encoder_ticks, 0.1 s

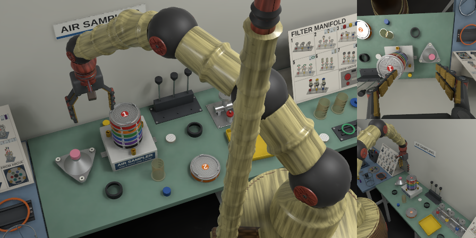R joints -50 51 19 62 0 47 31, 506 575 268, 1 1 -100, -34 94 1, 110. Torso joints 464. Base. Camera -508 321 1500, 62 -1 -78, -2 -100 1
1475,2624,2265,2753,2047,2584,2397,110,464,0,0,2048

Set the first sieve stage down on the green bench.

1513,2569,2277,2801,2045,2586,2361,124,464,0,0,2048
